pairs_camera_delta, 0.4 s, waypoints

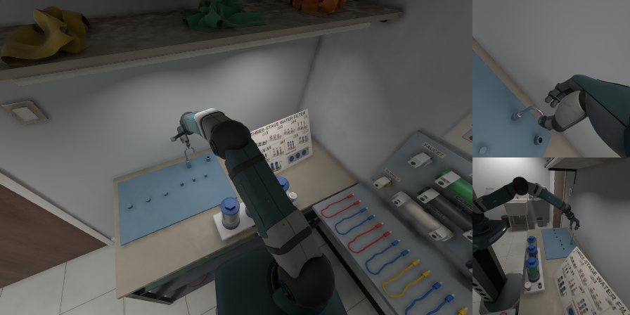R -260 -76 956, 1 66 75, -54 -63 56, 30, tips 15 24 125, 24 69 125, 6 69 125. Base. Head -10 49. Camera 893, 0 -66 -75

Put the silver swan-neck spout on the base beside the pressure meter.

position x=-27 y=+20 z=+31 rotation rx=+0.4 ry=-0.3 rz=+0.1 grip=-1 thumb thumb_x=+0 thumb_y=+0 thumb_z=+0 index index_x=+0 index_y=+0 index_z=+0 | head pan=+0.8 tilt=-0.3
